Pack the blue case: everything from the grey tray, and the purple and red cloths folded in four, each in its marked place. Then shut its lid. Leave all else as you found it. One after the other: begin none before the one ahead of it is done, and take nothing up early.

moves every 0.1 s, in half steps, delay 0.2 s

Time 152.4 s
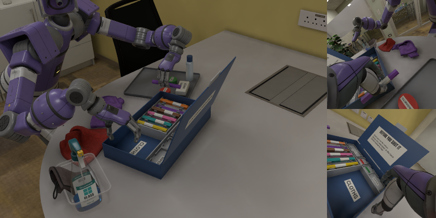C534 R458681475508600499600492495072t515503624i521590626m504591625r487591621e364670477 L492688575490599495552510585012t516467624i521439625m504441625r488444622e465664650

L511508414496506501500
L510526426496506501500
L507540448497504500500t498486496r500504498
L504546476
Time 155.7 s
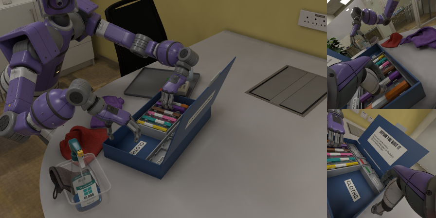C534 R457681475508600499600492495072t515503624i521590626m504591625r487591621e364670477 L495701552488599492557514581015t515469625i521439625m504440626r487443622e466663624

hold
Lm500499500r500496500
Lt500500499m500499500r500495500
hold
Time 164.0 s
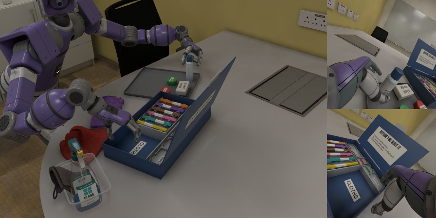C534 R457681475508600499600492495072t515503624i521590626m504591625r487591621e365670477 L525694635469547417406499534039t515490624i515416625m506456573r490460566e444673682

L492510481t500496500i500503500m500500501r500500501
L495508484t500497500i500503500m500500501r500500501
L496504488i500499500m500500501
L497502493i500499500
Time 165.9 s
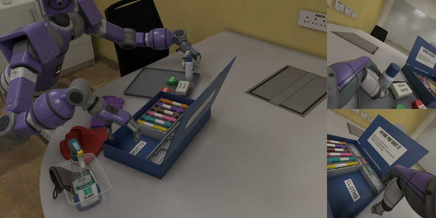C534 R458681475508600499600492495072t515503624i521590626m504591625r487591621e365670477 L523697629469547417406499534020t515478624i516430625m506456573r490460565e442676681

Li501516496m500500497
Lm500500497r500500497
hold
L500498500t501484496m500500497r500499497
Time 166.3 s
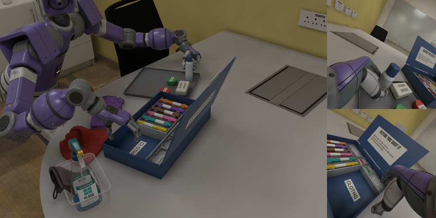C534 R457681475508600499600492495072t515503624i521590626m504591625r487591621e365670477 L523697629469547417406499534019t515477624i515430625m506456568r490460561e442676681

L500482500
L500460500m500500497r500499498
L502432499e501474520
L501418494502500499500m500499498r500499498e504466525
L499428473509500492500
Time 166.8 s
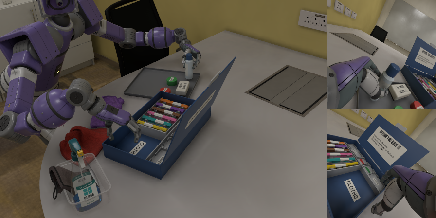C534 R458681475508600499600492495072t515503624i521590626m504591625r487591621e365670477 L523693629469547417406499534019t515477624i514430625m506456565r490459558e442675682

L498448450520500487500
L497472436527500483500
L498488430529500482500
L498496430529500482500
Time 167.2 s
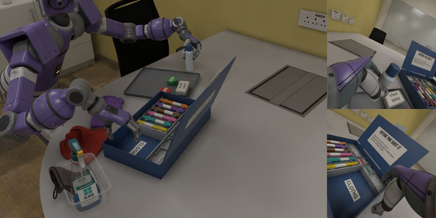C534 R457681475508600499600492495072t515503624i521590626m504591625r487591621e364670477 L523679624472555421406501534019t515477624i514430625m506455563r490458556e443669686

L498498430529500482500
L498496430529500482500
L497498426531500481500
L498498427530500483500
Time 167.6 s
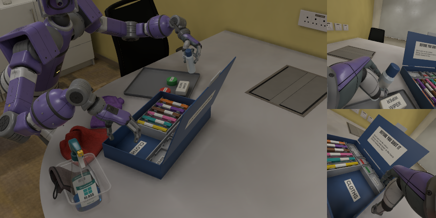C534 R458681475508600499600492495072t515503624i521590626m504591625r487591621e365670477 L523679610480573435407506535019t515477624i514430625m506455563r490458556e447666684

L497498426530500483500
L498498427529500482500
L497500428531500481500
L497498426531500481500
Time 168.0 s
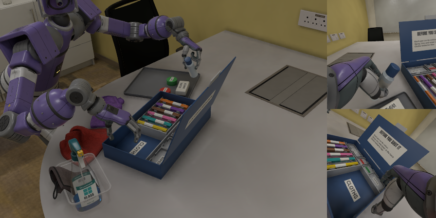C534 R458681475508600499600492495072t515503624i521590626m504591625r487591621e365670477 L523679595490588453408509537019t515477624i514430625m506455563r490458556e454665675

L498498427531500481500
L497500426531500481500
L495500427531500481500
L497500428529500482500
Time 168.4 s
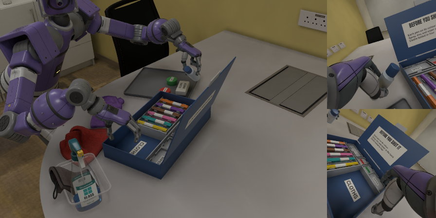C534 R458681475508600499600492495072t515503624i521590626m504591625r487591621e365670477 L523679581502596474409513540019t515477624i514430625m506455563r490458556e462664662

L497500428529500482500
L497502426532500482500e518474414
L497502426532500482500
L495502427529500482500
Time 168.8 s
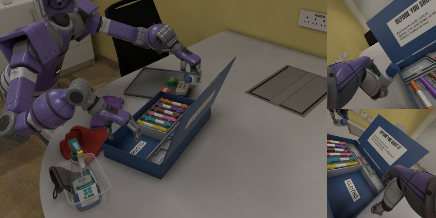C534 R458681475508600499600492495072t515503624i521590626m504591625r487591621e365670477 L523679566515599495411516543019t515477624i514430625m506455563r490458556e467662645

L495504427529500482500
L496506424529500482500
L496510424529500482500
L492530427522500485500
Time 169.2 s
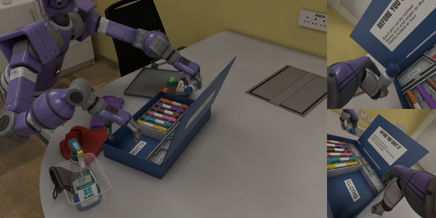C534 R458681475508600499600492495072t515503624i521590626m504591625r487591621e364670477 L523680552527595517413517547019t515477624i514430625m506455563r490458556e469656626

L489550432514500492500e472496423
L490554449e477498446
L494542467e487494467
L497526484
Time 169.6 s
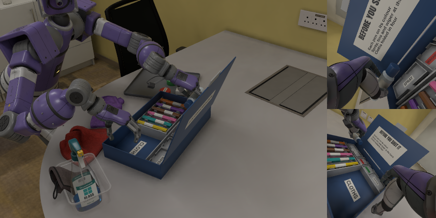C534 R457681475508600499600492495072t515503624i521590626m504591625r487591621e364670477 L522686537536587533415517549019t515477624i514430625m506455563r490458556e464654607

L499508496
hold
hold
L500508500499500498500t500485496i503515496r500499500
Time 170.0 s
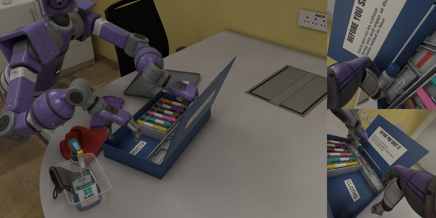C534 R458681475508600499600492495072t515503624i521590626m504591625r487591621e364670477 L522692533536587533415517549019t515477624i514430625m506455563r490458556e462653602

L500516497499500496500e500500503
L502526499499500496500e501498504
L502530499498500494500e503496503
L502528499496500495500e501500504
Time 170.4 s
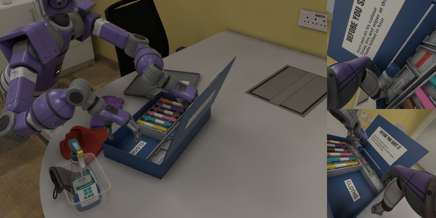C534 R457681475508600499600492495072t515503624i521590626m504591625r487591621e364670477 L522693533537587532415518549019t514477624i515430625m506455563r490457556e462653602

L502520499e500500500
L500512500
hold
hold
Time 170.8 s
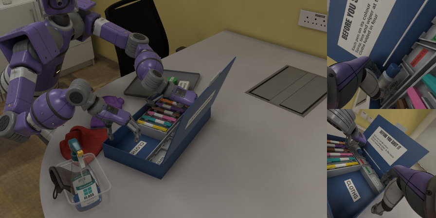C534 R458681475508600499600492495072t515503624i521590626m504591625r487591621e364670477 L522699532540586531415522549019t514477624i516431625m506455563r490457556e462653603

L500498500
hold
L500504500
L500508500
L500512500
L500510500t502484496
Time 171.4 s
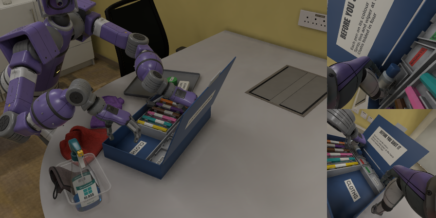C534 R458681475508600499600492495072t515503624i521590626m504591625r487591621e364670477 L522699532540586531415522549019t514477624i516431625m506455563r490457556e462653603

L500508500
L500508500
L500506500
L500500500
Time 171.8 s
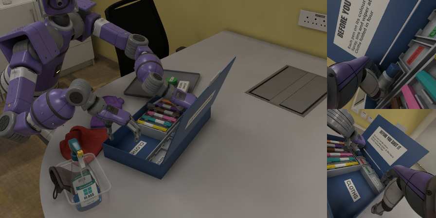C534 R458681475508600499600492495072t515503624i521590626m504591625r487591621e364670477 L522702532540586531415522549019t515477624i516431625m506455563r490457556e462654602

hold
hold
hold
Lt504487498
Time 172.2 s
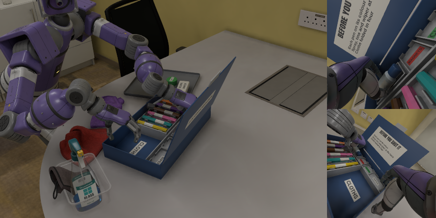C534 R457681475508600499600492495072t515503624i521590626m504591625r487591621e364670477 L522701532540586530416522549017t514475623i516431625m506455563r490457556e462654602

hold
L501508502500500500500
hold
L501508502
L500508497
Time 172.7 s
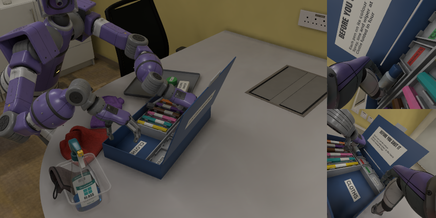C534 R457681475508600499600492495072t515503624i521590626m504591625r487591621e364670477 L522701532541586530416523549015t513474624i516433624m506455563r490457556e462654602

L499508496
hold
Lt506487497i501511498
hold
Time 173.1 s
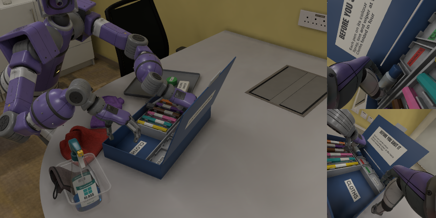C534 R457681475508600499600492495072t515503624i521590626m504591625r487591621e364670477 L522700532541586531416523549015t513474624i516433624m506455563r490457556e461654602

hold
L502510499
L500514500
L500518500
L502500499500500500500
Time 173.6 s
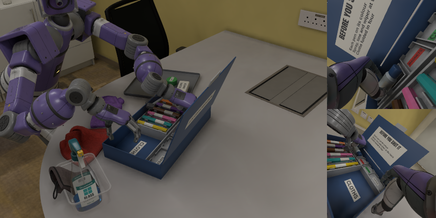C534 R457681475508600499600492495072t515503624i521590626m504591625r487591621e364670477 L522700532541586530416523549015t513474624i515433625m506455563r490457556e461654602

L500500500
Lt506485496i502515496
hold
hold
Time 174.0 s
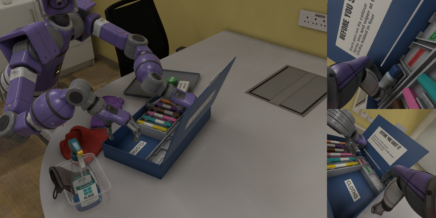C534 R458681475508600499600492495072t515503624i521590626m504591625r487591621e364670477 L522700531541586531416523549015t514474624i515433625m506455563r490457556e461654602

hold
L500500500500500500500
hold
hold
hold
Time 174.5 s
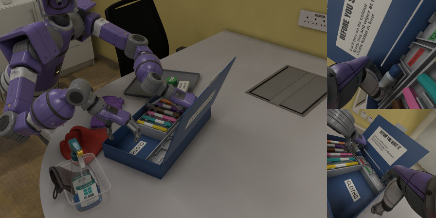C534 R457681475508600499600492495072t515503624i521590626m504591625r487591621e364670477 L522700532542586531416523549014t515474624i515434625m506455563r490457556e462654602

hold
L500500500
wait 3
Lt502491498i501508498
Lt500498500i500501500
Lt500501500i500499500
L498504501t500501500i500499500
L498506501500500503500t501499500
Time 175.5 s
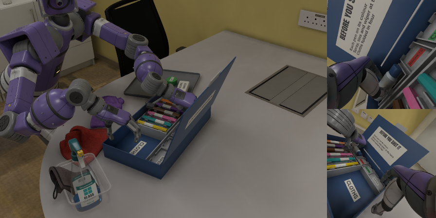C534 R457681475508600499600492495072t515503624i521590626m504591625r487591621e364670477 L522700532542586530416523549016t515475624i515433625m506455563r490457556e462654602

Lt501500500
Lt501505500i500496500m500500501r500501501
Lt501507500i501495500m500501505r500502505
Lt500506500i501494500m500502507r500503506
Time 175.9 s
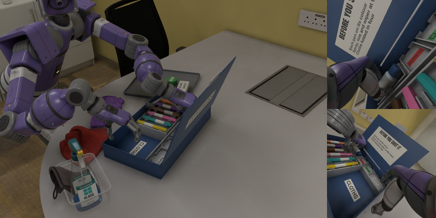C534 R457681475508600499600492495072t515503624i521590626m504591625r487591621e364670477 L522700532541586530416522549018t515476624i514430625m506455563r490457556e462654602

Lt500502500i501494500m500501507r500502507
L499496498t499501500m500500506r500501505
L495486497i500494500m500499504r500500504
L492472493t499503501i500494501
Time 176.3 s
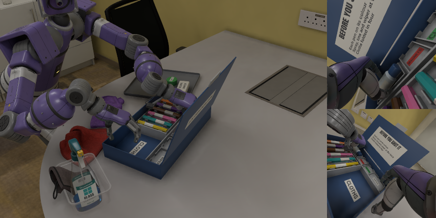C534 R457681475508600499600492495072t515503624i521590626m504591625r487591621e364670477 L522701532541586530416522549022t516480624i516427625m506457570r490460563e462654602

L487458490
L484450487i500501500m500500501
L483446485i499503500e507462492
L486446488e508454491
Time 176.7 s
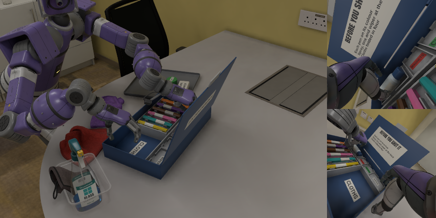C534 R458681475508600499600492495072t515503624i521590626m504591625r487591621e364670477 L519694530541586530416522549029t515482625i516421626m506456573r490460566e462652602

L486446488e504460492
L486450488e501470492
L487460490
L492474493
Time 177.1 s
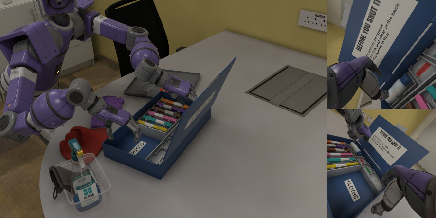C534 R457680475508600499600492495072t515503624i521590626m504591625r487591621e364670477 L516683527541586530416522549028t515482625i515424626m506456574r490460566e463645600

L496486495
hold
hold
hold
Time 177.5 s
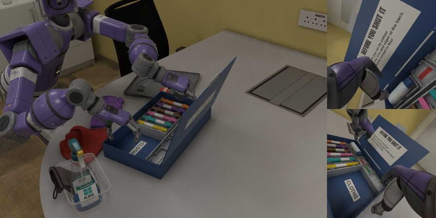C534 R457681475508600499600492495072t515503624i521590626m504591625r487591621e365670477 L515678526541586530416522549028t515482625i515424626m506456574r490460566e463641599

Rt500499500i500501500
Rt500497500i499504500m500490497r500496500
Rt500492500i497509500m500472487r500477494
Rt500488499i495513498m501457465r502455474
Rt500488499i495511498m502466458r502457455
Rm502482464r505474456
Rr502493471
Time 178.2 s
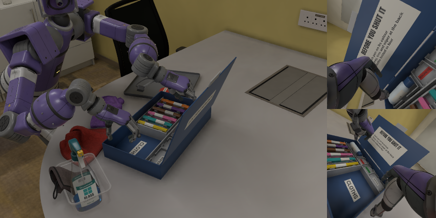C534 R457681475508600499600492495070t515496624i519599626m504562611r485566614e365670477 L515678526541586530416522549028t515482625i515424626m506456574r490460566e463641599

Rr500498488
Rr500500494
R502500506i500499500m500500499 L501498507
R506500523498496501500r500500499 L504494525497498500500
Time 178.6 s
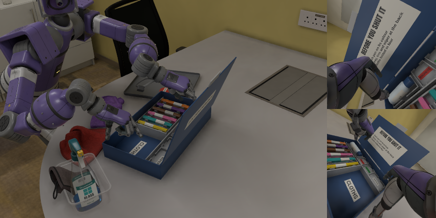C534 R457681475508600499600492495072t515488623i515606624m506544575r490540569e365670477 L515678526541586530416522549028t515482625i515424626m506456574r490460566e463641599

R511498545497492500500t500502501i500498501 L510490548496496498500
R515496570497490500500 L516484572494496499500
R519496585496488501500t500503501i500497501 L519480587492496499500
R520496589496486501500 L518478593490494500500e531494596
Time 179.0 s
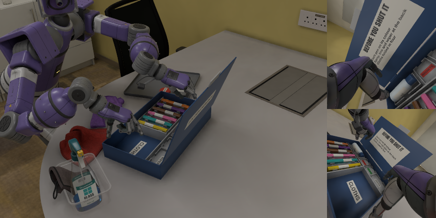C534 R459681479508600498600492497071t515488623i515605624m506544574r490540566e366670478 L516677531541586529415523548027t515482625i515424626m506456574r490460566e466642604

R521498591496486501500t500502501i500497501 L518478593492494499500
R519498587496486501500t500502500 L518478590493494501500
R520498589496486501500t500502500i500498500 L518480590493494501500
R520496589496486501500t500504501i500494501m500500499r500500499 L520482592493494501500
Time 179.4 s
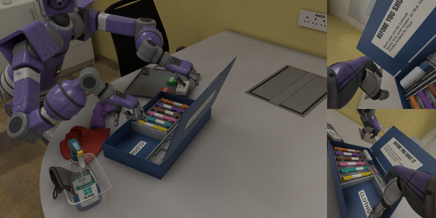C534 R463680497508600496599493507066t515492624i516602625m506544574r490540566e374673480 L519672550541588525414527543027t515482625i515424626m506456574r490460566e472641624

R522496588496486501500t500501500i499500500m500499500r500500499 L523484592492494499500e499496588
R522498588496486501500t500502500i499500500m500499500r499500500 L524490591490494500500e493498590
R521498591496486501500t500505501i500496501m500500499r500500499 L528494593490494500500e487500590
R520496592496486501500t500502500i500497500m500501500r500500501 L531502593490494500500e483500585
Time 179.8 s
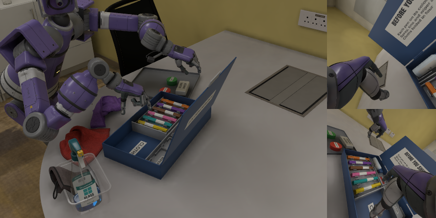C534 R467679516508599493598494517061t515495625i515597626m506544574r490540566e386675484 L523669568540589522413530538027t515482625i515424626m506456574r490460566e473642642

R520496589496486501500t500502500i500499500r501500500 L531502590492494499500
R519498587496486501500t500498499i500503499m500500501r500500501 L531504590492492499500
R522500588496486501500t500502499i500498499 L534504591490492500500
R523504589496486501500t500503500 L534504591489494499500
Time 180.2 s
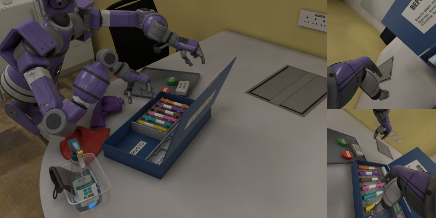C534 R471679535508599490596495527057t515498625i515595626m506544574r490540566e400677492 L529668588539590517411533532027t515482625i515424626m506456574r490460566e469642661

R524506588494486499500t500504500i500496500 L533504592489494499500e465496569
R523510587494486499500t500504500i500497500 L531504590490494500500e466492560
R524512588494484499500t500501500i500499500 L533504592490492500500e465492556
R526514587495484497500t500502500i500497500 L534506591489494499500e464494552
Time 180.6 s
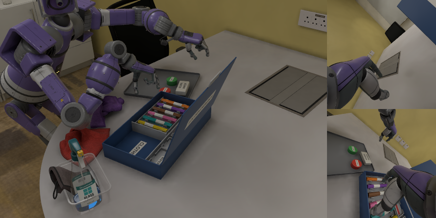C534 R475679553508599487593497537053t515500625i515593625m506544574r490540566e412677503 L536669606539591512410535525027t515482625i515424626m506456574r490460566e463642676

R526514584495486497500t500507500i500493500m500500498r500500498e539490548 L533504589489494499500
R525514585496486498500t500501500i500499500m499500500r500500499e543468535 L531504590490494500500
R526514587494484499500t500501500i500501500m500500501r500500501e547456529 L533504592492492499500
R526514587493484498500i500502500m500500501r500500501e541466542 L533504589490492498500
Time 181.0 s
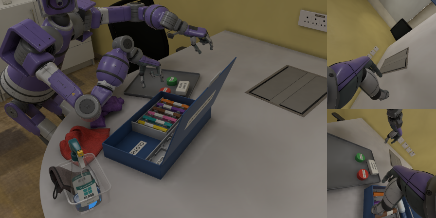C534 R480682571511598484588498547048t515504625i515589625m506544574r490540566e421676514 L543670625539592506409537518027t515482625i515424626m506456574r490460566e455641687

R525522580495486497500e530486553 L532504587489494499500
R526536571496486498500i500499500 L533504592489494499500
R524550552497488500500 L530504586492494499500
R516552523 L524504565492494499500
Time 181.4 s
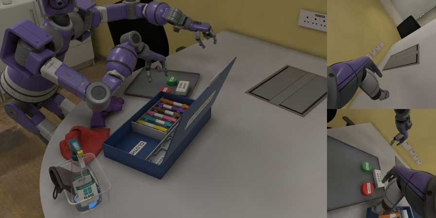C534 R486685589514597480583500556047t516505625i515589625m506544575r490540566e430669523 L549671644539592502408539511027t515482625i515424626m506456574r490460566e449639693

R509540498 L515502542
R502520493 L506500521
hold
R500500500
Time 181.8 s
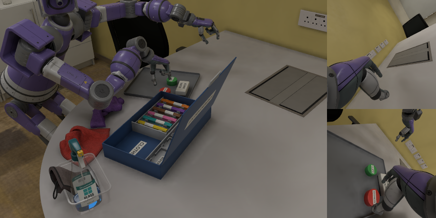C534 R490695595515597479580501560046t515505625i515589625m506544574r490540566e430672528 L554672658540592498408540505027t515482625i515424626m506456574r490460566e446639696

hold
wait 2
L500502497
hold
hold
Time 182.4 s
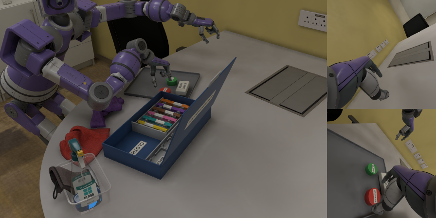C534 R490696595515597480580500560046t515505625i515589625m506544574r490540566e429672527 L554672659540592498408540505027t515482625i515424626m506456574r490460566e446639696

hold
R502506499
R503514497
R505524493
R507532492
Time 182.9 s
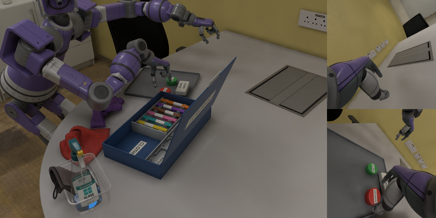C534 R490696595515597480580500560046t515505625i515589625m506544574r490540566e429672527 L555672659540592498408540505027t515482625i515424626m506456574r490460566e446639696

R505534493
R505534493
R506526495
R505520496
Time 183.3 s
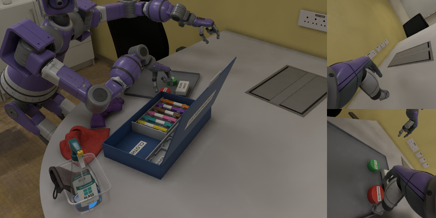C534 R491703593515597480580500560046t515505625i515589625m506544574r490540566e427675526 L555672659540592498408540505027t515482625i515424626m506456574r490460566e446639696

R502510496
R500504497
hold
hold
